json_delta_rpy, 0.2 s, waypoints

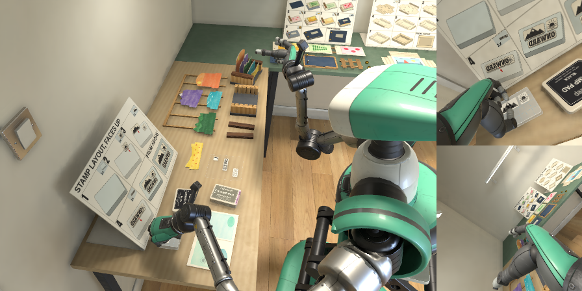R 492 -367 386, 94 -34 -1, -34 -94 -2, 96, tips 15 -12 123, 23 106 124, 6 106 125, -10 40 66, -21 39 60. L 599 248 15, 3 -8 -100, -96 -27 -1, 10, tips 17 -31 106, 18 -66 107, 6 -45 63, -10 -43 56, -22 -41 51. Base. Camera 262 630 878, 28 -66 -70, -92 -39 0

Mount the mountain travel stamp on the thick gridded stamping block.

{"right": {"position": {"x": -0.1, "y": -0.1, "z": 0.0}, "thumb": {"thumb_x": -0.1, "thumb_y": 0.3, "thumb_z": 0.1}, "index": {"index_x": -0.1, "index_y": 0.1, "index_z": 0.0}, "middle": {"middle_x": -0.2, "middle_y": 0.0, "middle_z": 0.0}, "ring": {"ring_x": 0.0, "ring_y": 0.2, "ring_z": 0.3}, "little": {"little_x": 0.2, "little_y": 0.4, "little_z": 0.9}}, "left": {"grip": 0.17, "thumb": {"thumb_x": 0.0, "thumb_y": 6.0, "thumb_z": 1.0}, "index": {"index_x": 0.0, "index_y": -4.0, "index_z": 0.0}, "middle": {"middle_x": 0.0, "middle_y": 1.0, "middle_z": 4.0}, "ring": {"ring_x": 0.0, "ring_y": 2.0, "ring_z": 3.0}, "little": {"little_x": 0.0, "little_y": 0.0, "little_z": 2.0}}}
